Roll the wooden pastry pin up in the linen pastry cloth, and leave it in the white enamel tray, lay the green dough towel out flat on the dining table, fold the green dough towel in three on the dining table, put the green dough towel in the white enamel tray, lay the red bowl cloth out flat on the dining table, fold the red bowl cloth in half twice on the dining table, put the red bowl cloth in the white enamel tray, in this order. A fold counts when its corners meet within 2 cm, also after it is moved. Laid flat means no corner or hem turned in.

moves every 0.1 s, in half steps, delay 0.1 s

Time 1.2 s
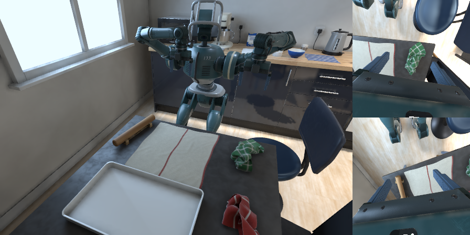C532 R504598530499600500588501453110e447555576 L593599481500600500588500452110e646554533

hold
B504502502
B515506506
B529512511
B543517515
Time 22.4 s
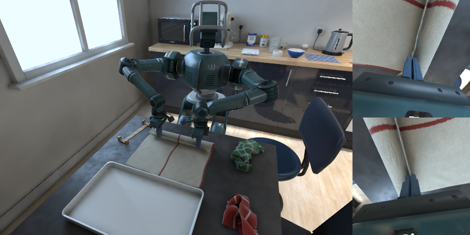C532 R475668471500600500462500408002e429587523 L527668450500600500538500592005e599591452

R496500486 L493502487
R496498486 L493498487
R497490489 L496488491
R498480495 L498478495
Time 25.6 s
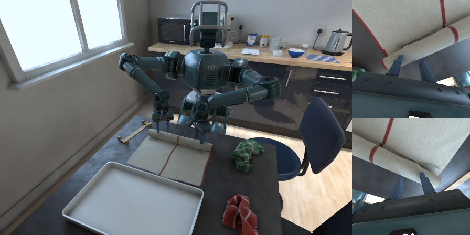C532 R479664476499600499405499470043e430582524 L528665456500600500454501589044e600588452

R478512452 L481510451
R479514450 L482510449500500500500
R481506458 L484502458
R487494473 L490492472
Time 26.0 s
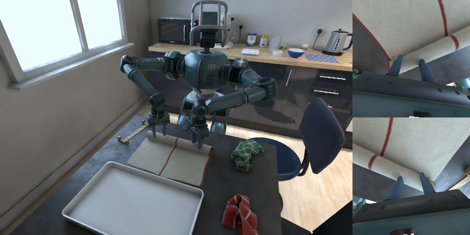C532 R475663466501600500405501470043e431584521 L524665446499600501454499589044e596589452

R501482507 L503482506
R517474541 L517474541
R525480556 L523480555
R522492548e491480518 L519492549
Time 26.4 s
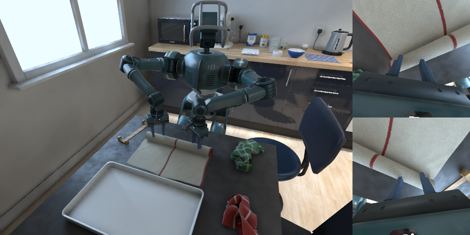C532 R475661466500600500405500469043e431583522 L524661446500600500454500589044e597587452

R510500528 L511500526
R503500511 L504500509
hold
hold
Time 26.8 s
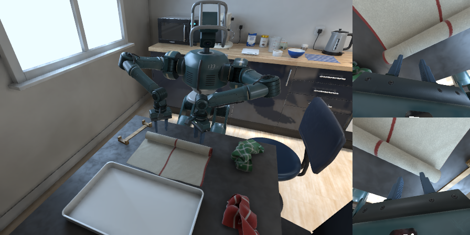C532 R478659473500600500405500470043e430580525 L527660453500600500454500589044e600586453

R503510504 L501510503
R504518509 L501520503
R503528506 L501528503
R498528499 L499528497
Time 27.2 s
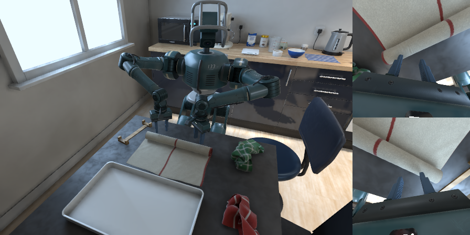C532 R478661474500600500405500469043e430581524 L527662453500600500454500589044e600587453

R493520483 L493520483
R486516470 L488514471
R481514458 L484514462
R479514455 L483512459e480506499
